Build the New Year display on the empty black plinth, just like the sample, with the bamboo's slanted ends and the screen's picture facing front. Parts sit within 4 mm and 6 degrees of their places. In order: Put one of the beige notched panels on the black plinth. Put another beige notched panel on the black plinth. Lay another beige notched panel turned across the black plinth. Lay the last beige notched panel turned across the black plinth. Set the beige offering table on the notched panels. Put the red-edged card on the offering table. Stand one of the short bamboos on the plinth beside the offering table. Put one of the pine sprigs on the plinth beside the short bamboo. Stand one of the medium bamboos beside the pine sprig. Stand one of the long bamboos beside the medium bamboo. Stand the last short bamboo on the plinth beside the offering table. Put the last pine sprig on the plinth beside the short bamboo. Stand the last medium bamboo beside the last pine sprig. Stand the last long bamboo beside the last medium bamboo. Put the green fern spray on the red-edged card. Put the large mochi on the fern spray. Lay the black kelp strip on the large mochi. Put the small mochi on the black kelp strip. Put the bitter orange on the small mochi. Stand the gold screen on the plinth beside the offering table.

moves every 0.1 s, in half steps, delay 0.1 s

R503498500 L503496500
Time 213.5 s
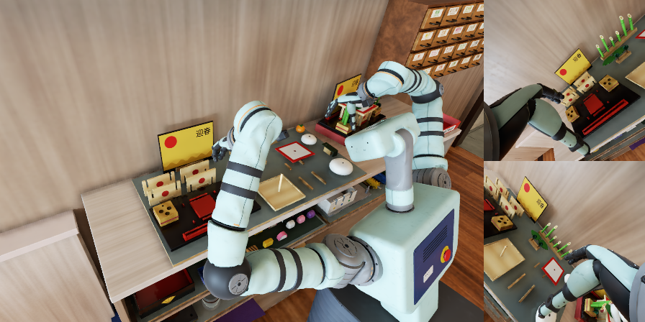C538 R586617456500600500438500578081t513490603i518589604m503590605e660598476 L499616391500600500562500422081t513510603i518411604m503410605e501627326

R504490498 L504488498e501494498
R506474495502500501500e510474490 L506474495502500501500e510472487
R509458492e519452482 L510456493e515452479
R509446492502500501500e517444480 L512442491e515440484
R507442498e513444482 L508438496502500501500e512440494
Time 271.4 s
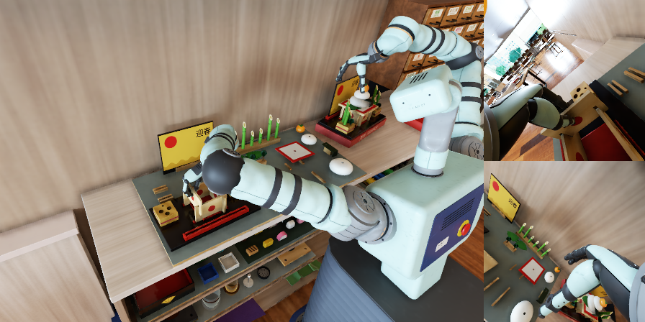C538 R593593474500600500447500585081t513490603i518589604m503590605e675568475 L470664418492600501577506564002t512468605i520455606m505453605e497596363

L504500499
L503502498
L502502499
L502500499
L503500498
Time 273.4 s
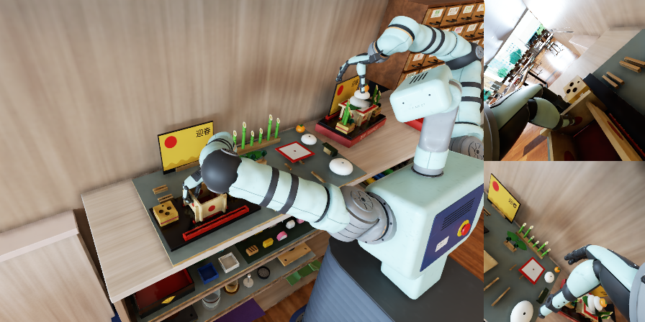C538 R593593474500600500447500585081t513490603i518589604m503590605e675568475 L470673418495600497577506563002t512468605i521455606m505453605e496599367

L504506499
L503504501
L502500499
hold
hold
Lt501492497i499505498m500504498
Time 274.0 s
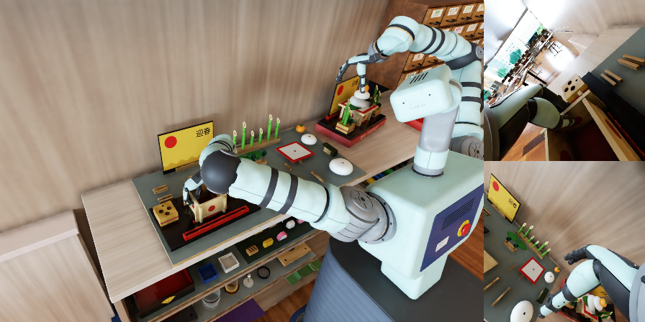C538 R593593474500600500447500585081t513490603i518589604m503590605e675568475 L470674418495600497578506563002t512468605i521455606m505453605e496600367

Lt500497499i499502499m500501499
Lt500501500i500499500m500499500
Lt500501500i500498500m500498500
Lt500502500i500498500m500498500
Lt500502500i500497500m500497500
Lt500505500i499493500m500494500
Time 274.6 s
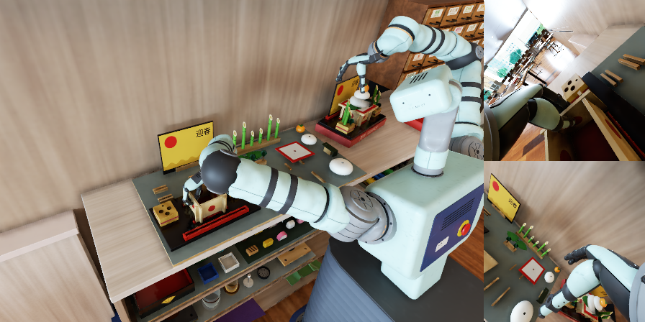C538 R593593474500600500447500585081t513490603i518589604m503590605e675568475 L470675418495600497577506563006t512471605i521453606m505451605e496600367

Lt501506499i499491499m500493500
Li499494499m500495500
Lm501499500
L502492499t500501500
L502474499
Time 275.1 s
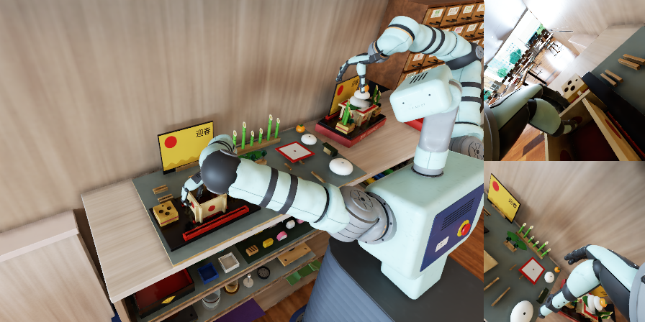C538 R593593474500600500447500585081t513490603i518589604m503590605e675568475 L470674418495600497578506563019t513476604i520445605m505445605e496600367

L504454499
L511440502
L523434509500498500500
L554440521
L584450534501496497500
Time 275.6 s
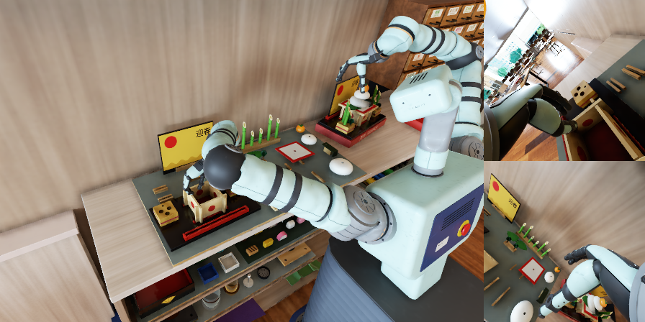C538 R593593474500600500447500585081t513490603i518589604m503590605e675568475 L473661420495600498577506564019t513476605i520445605m506446605e498594365

L606464544501494497500
L618478548501494497500
L623486549501494497500
L625488548502492496500
L623490549501492494500
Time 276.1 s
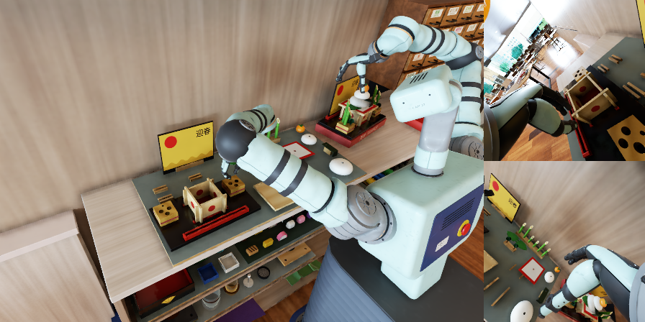C538 R593593474500600500447500585081t513490603i518589604m503590605e675568475 L504654432496600498574504567019t513476605i520445605m506446605e503588379

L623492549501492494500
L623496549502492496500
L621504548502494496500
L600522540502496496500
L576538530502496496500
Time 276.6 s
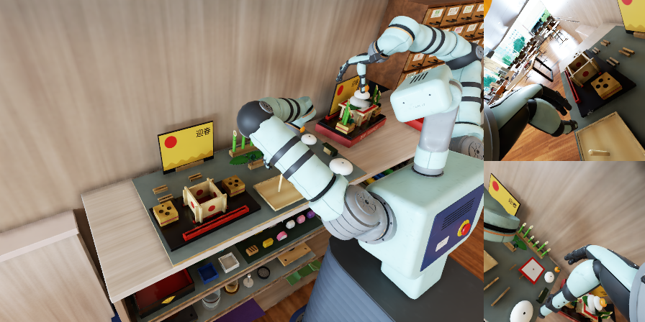C538 R593593474500600500447500585081t513490603i518589604m503590605e675568475 L537654444498600500570501572019t513476605i520445605m506446605e514588402

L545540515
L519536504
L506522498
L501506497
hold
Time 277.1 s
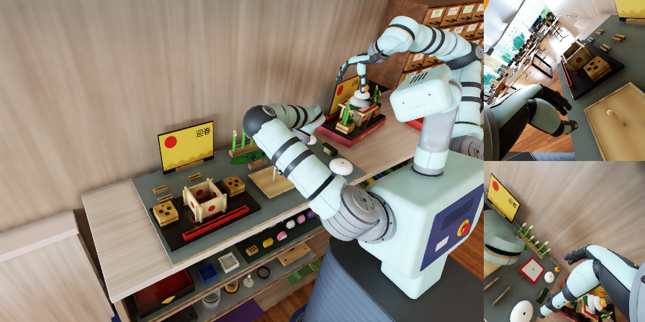C538 R593593474500600500447500585081t513490603i518589604m503590605e675568475 L545663447500600500568500573019t513476605i520445605m506446605e518596412

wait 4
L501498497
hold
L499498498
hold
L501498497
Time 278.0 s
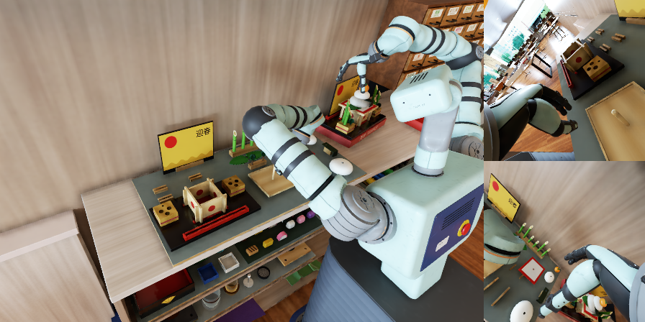C538 R593593474500600500447500585081t513490603i518589604m503590605e675568475 L545663447500600500568500573019t513476605i520445605m506446605e518596412

L501494497
L502482499e502498499
L501468502
L498462508
L496462515
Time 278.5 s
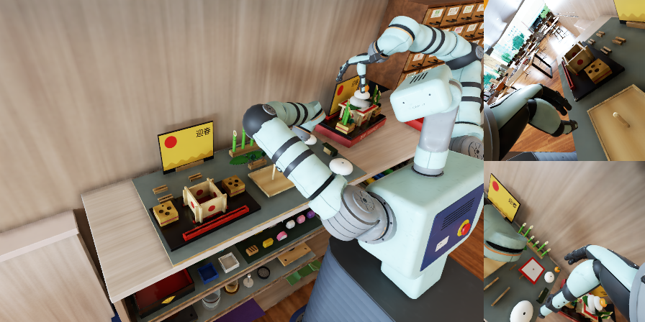C538 R593593474500600500447500585081t513490603i518589604m503590605e675568475 L545659448500600500568500573019t513476605i520445605m506446605e518595411

L493468525500498500500
L489480534
L488492540
L487502541
L489514537
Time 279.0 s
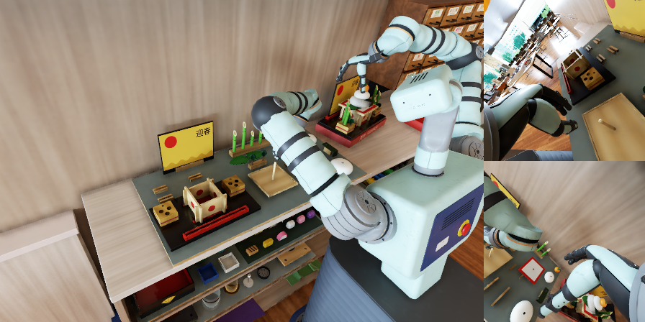C538 R593593474500600500447500585081t513490603i518589604m503590605e675568475 L542654457500600500568500574019t513476605i520445605m506446605e523590413

L492526527
L494538519
L496546512
L498550504
L499548498
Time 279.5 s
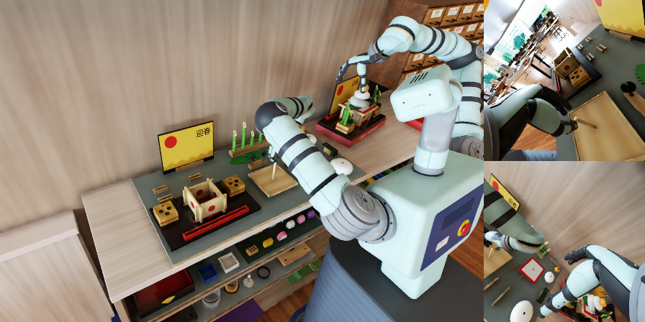C538 R593593474500600500447500585081t513490603i518589604m503590605e675568475 L540664464500600500568500574019t513476605i520445605m506446605e526596419

L502536496
L503522498
L501510497
L501500497500498500500
hold
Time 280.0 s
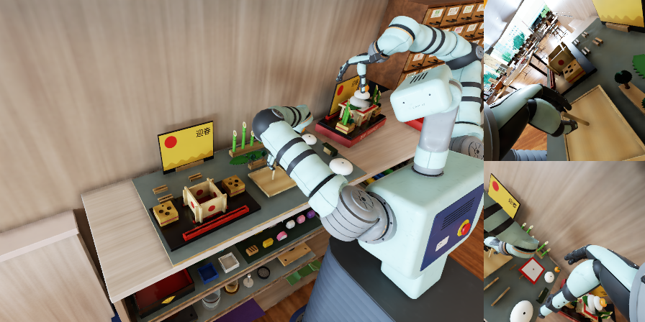C538 R593593474500600500447500585081t513490603i518589604m503590605e675568475 L540672464500600500568500574019t513476605i520445605m506446605e525603421

Lt500497500i500502500m500502500
Lt500494500i500504500m500504500
Li500504500m500504500
Lt500495500i500505500m500504500
Lt500495500i500505500m500504500
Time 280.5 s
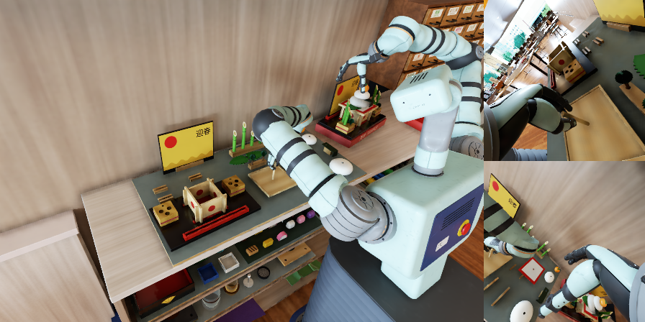C538 R593593474500600500447500585081t513490603i518589604m503590605e675568475 L541672464500600500567500574010t513472605i520449605m506449605e525603421

Lt500495500i500505500m500504500
Lt500499500i500505500m500505500
Li500505500m500505500
Li500500499m500505500
Lt500494498i500501499m499500499
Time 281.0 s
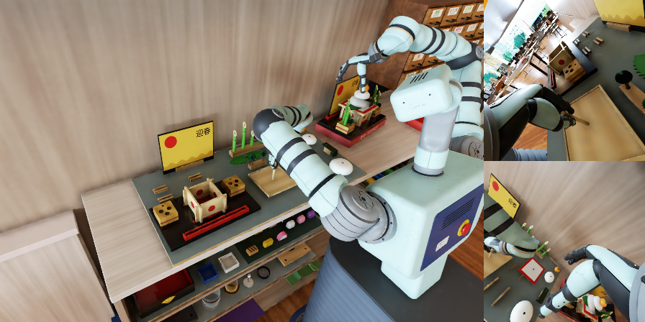C538 R593593474500600500447500585081t513490603i518589604m503590605e675568475 L541672464500600500567500574003t513470605i520455606m506455605e525603421

Lt501489497i499502499m499501499
Lt501490497m499499499
Lt501493498m500501499
L501494497
L499488498
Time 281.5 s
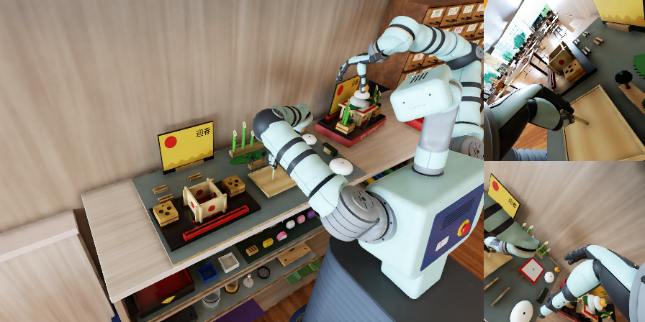C538 R593593474500600500447500585081t513490603i518589604m503590605e675568475 L541672464500600500567500574000t513466604i520454606m505455605e525603421

L499486498
L501486497
hold
L501494497
Lt501494498i499504498m500502499
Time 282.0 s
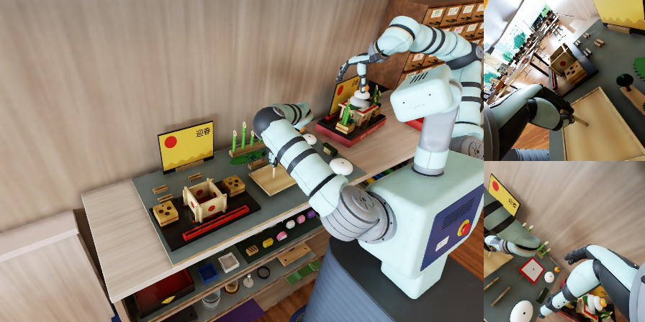C538 R593593474500600500447500585081t513490603i518589604m503590605e675568475 L540669464500600500567500574000t513466604i520454606m505455605e525601420

Lt501493498i499505498m500503499
hold
hold
L495474493500506500500e495492493
L486450487500514500500
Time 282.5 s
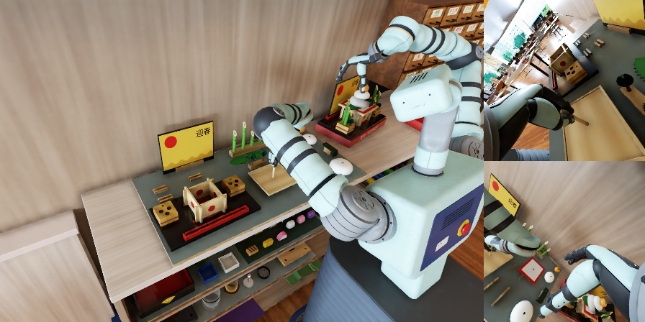C538 R593593474500600500447500585081t513490603i518589604m503590605e675568475 L540669464500600500568500574000t513466604i520454605m505455605e525601420

L462434470500528500500
L435426452499544503500
L416434439499562503500
L406446431499574503500
L405458429499576503500
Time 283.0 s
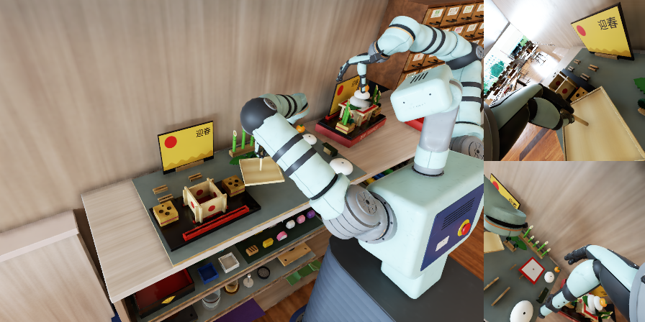C538 R593593474500600500447500585081t513490603i518589604m503590605e675568475 L524652453499600501592501540000t513465604i520454606m505456604e516587403

L407464433499578503500
L409464434499578503500
L407466433499576503500
L404470428502574503500
L401476427502568503500
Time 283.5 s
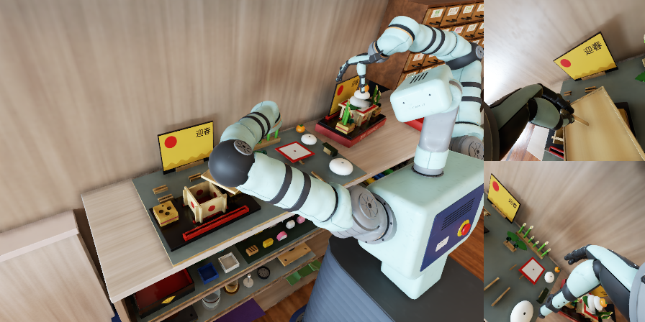C538 R593593474500600500447500585081t513490603i518589604m503590605e675568475 L497643436498600502594502466000t513465604i520454605m505456604e501587359

L415500437501552502500
L435526452501534502500
L466536475501518502500
L490530492500508500500
L502516499
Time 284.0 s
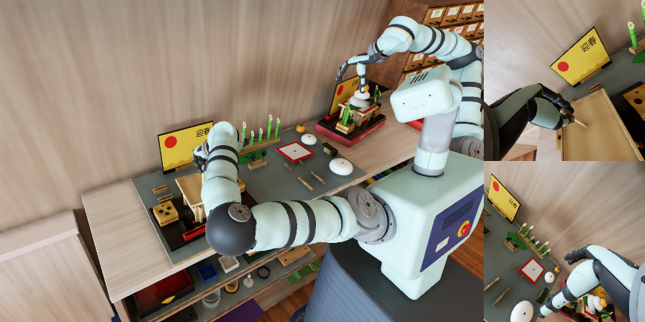C538 R593593474500600500447500585081t513490603i518589604m503590605e675568475 L479647423499600505576504435000t513465604i520454606m505456604e502601331

L504504499
hold
hold
hold
hold
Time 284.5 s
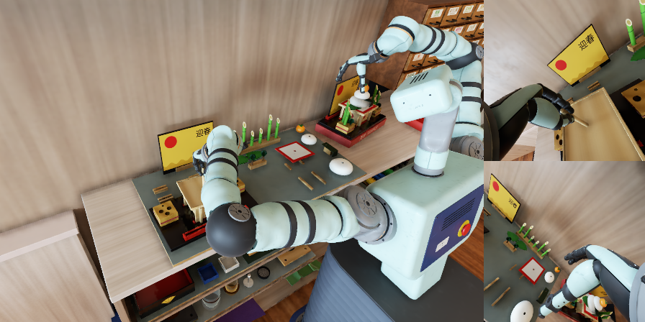C538 R593593474500600500447500585081t513490603i518589604m503590605e675568475 L479649423499600504575504434000t513465604i520454605m505456604e502602331

hold
hold
hold
L504494499
hold
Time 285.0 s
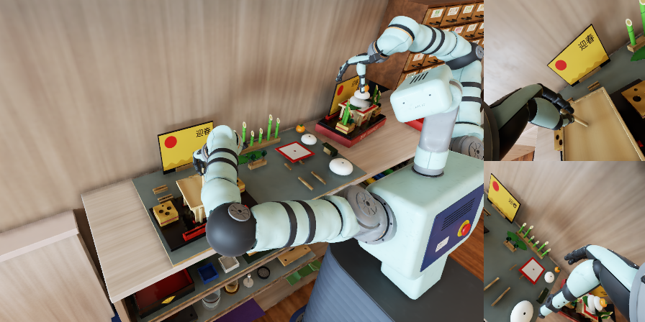C538 R593593474500600500447500585081t513490603i518589604m503590605e675568475 L479649423499600504575504434000t513465604i520454605m505456604e502601331

hold
L504496499
hold
L504496499501496502500
L504496499504490502500
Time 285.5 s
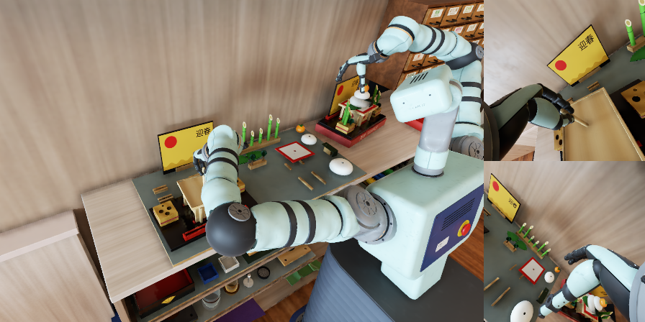C538 R593593474500600500447500585081t513490603i518589604m503590605e675568475 L479649424499600504575504435000t513465604i520454605m505456604e502601331

L504496499504488502500
L504496499503490501500
L504496499501494502500
L503494498501496502500
hold
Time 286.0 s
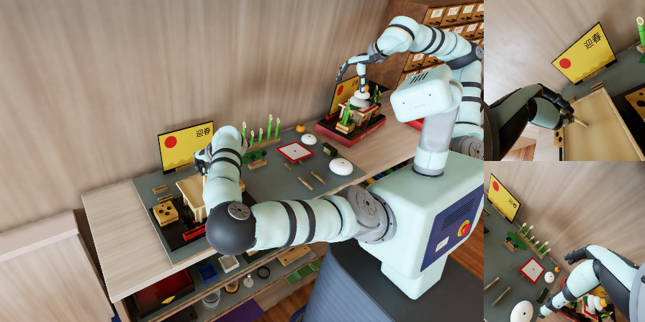C538 R593593474500600500447500585081t513490603i518589604m503590605e675568475 L479649424497600507581507441000t513465604i520454605m505456604e502601332

hold
hold
hold
hold
hold
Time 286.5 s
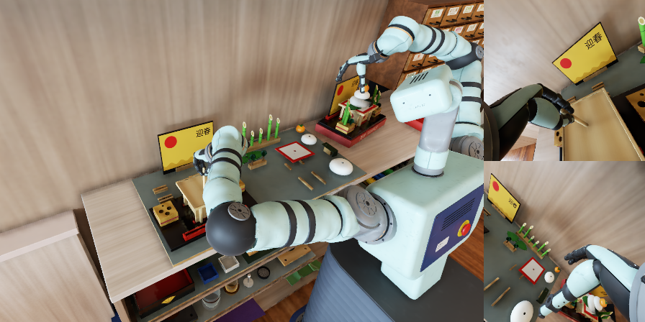C538 R593593474500600500447500585081t513490603i518589604m503590605e675568475 L479649423497600507581507442000t513465604i520454605m505456604e502601331

L503496501500498500500
L503498501
hold
hold
L504496499
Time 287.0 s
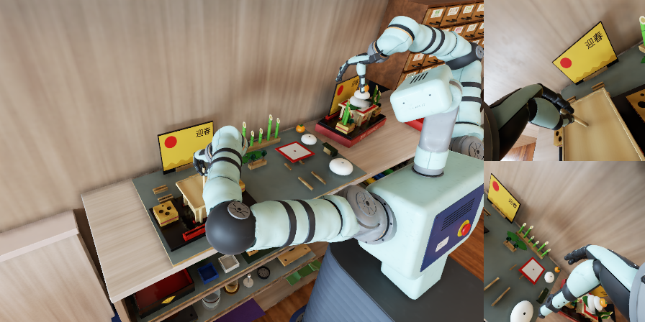C538 R593593474500600500447500585081t513490603i518589604m503590605e675568475 L479649424497600507582507442000t513465604i520454605m505456604e502601332

L504500499
L503502501
L502502499
L502502499
L503502498
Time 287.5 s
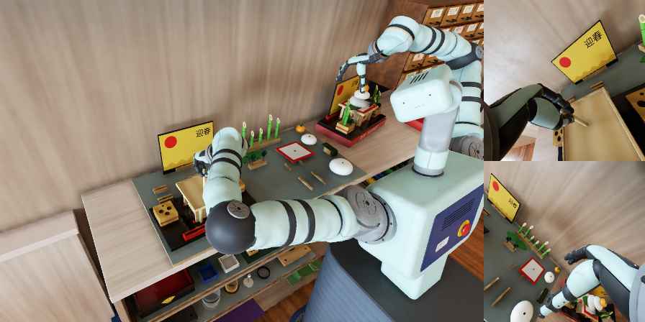C538 R593593474500600500447500585081t513490603i518589604m503590605e675568475 L479651424497600507581507442000t513465604i520454605m505456604e502601332

L503504498503500501500
L503504498
L503502498502500499500
hold
L502496499
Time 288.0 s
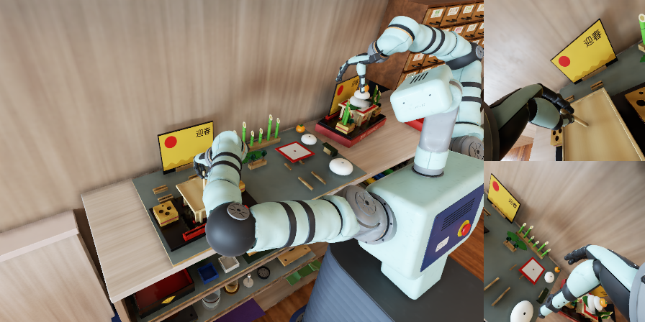C538 R593593474500600500447500585081t513490603i518589604m503590605e675568475 L479652424497600509582507443000t513465604i520454606m505456604e502602331

hold
hold
hold
hold
Ri501500500m501500500
Ri502500500
Rm502500500
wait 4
L503496498
Lt501493497
Lt501497499i499502499m500499500
Lt500505500i500496500m500493501
Lt500510501i500493500m500490501
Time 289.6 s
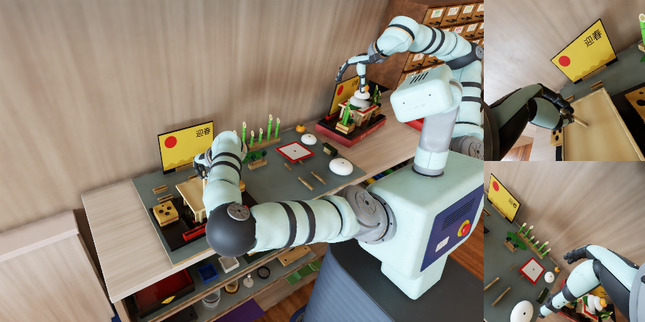C538 R593593474500600500447500585081t513490603i520589604m505590605e675568475 L479652423497600509582507443000t513465604i520453606m505456604e502602331

Lt500511501i500493500m500490501
Li500494499m500491500
Lt500504500i500497500m500497500
hold
R503496501t500502501i500495501m500497500 L503494498
R500494510500504500500t500508501i500489501m500492500 L503476498m500501500
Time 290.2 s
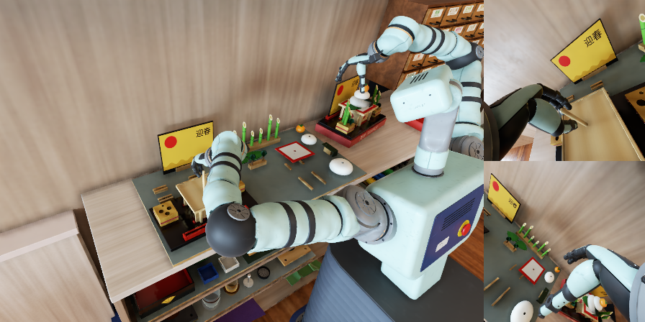C538 R593593474500600500447500585081t513490603i520589604m505590605e675568475 L479652423497600509582507443019t513476605i520445605m505444605e502602331

R497496524499510498500t500512501i500486501m500488500 L504456499t500502500i500498500m500498500
R492526542496520498500t500512501i500488500m500488500 L505452504t500504500i500497500m500497500
R488560557496532498500i500489500m500488500 L508458509499498498500
R484584569494546495500t500506499i500489500m500488500 L519472521496496498500m500498500
R483594575491558494500t500503498i500489500m500488500 L534484535496492498500
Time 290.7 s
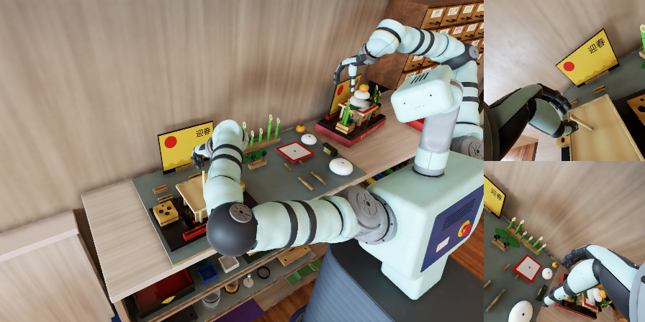C538 R591599483502600497461503592058t513503606i520572605m505575605e671569477 L480643424498600508582506443024t513479605i520442605m505442605e502601332

R484594572489568495500t500507499i500490500m500488500 L552498559494486492500
R484590569489572498500t500510500i500494500m500495500 L572512579491478487500e487448618
R487590570487572499500t500511500i500496500m500495500 L582520591488470482500e497444648
R490592567486572500500t500504500m500499500 L586524596487464477500
R490596563488572504500t500508499i500494499m500493499 L587526598486460473500
